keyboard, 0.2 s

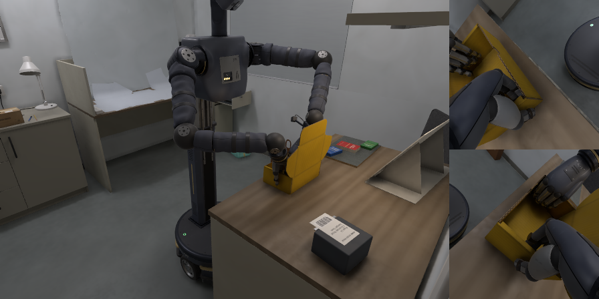R 213 584 930, -4 100 -6, 62 7 79, 4, tips 15 33 124, 20 53 126, 4 51 124, -12 48 122, -27 88 110. L 329 601 1098, 18 97 14, 79 -23 57, 4, tips 18 -34 124, 20 -54 124, 4 -52 123, -12 -49 120, -27 -54 109. Base. Camera 1442, 0 43 90, 100 1 0

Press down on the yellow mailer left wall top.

R> f5 x4 L> a3 r1 k1 q2 j1 thumb 0 13 3 index 1 -7 2 middle 0 -3 1 ring 0 -3 1 little 0 -2 0
